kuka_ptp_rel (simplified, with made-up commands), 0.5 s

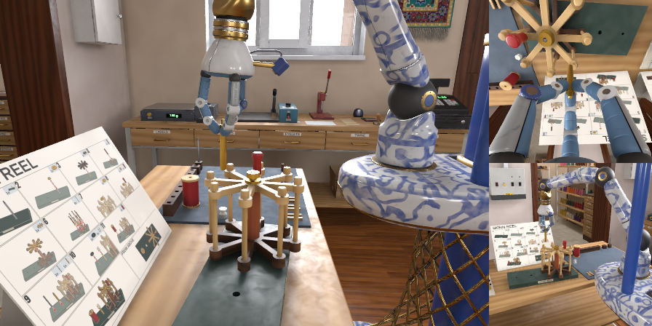R joints -25 30 17 77 -13 71 -13, 503 301 295, 10 -1 -100, 56 83 5, 6, tips 0 -12 146, 10 5 146, -10 5 146. Torso joints 582. Base. Camera 419 904 405, 7 -96 -28, -100 -7 0

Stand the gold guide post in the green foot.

PTP_REL {A1 -10.48, A2 9.82, A3 0.72, A4 -7.52, A5 -3.29, A6 -1.18, A7 7.36}
GRIP(0.0)
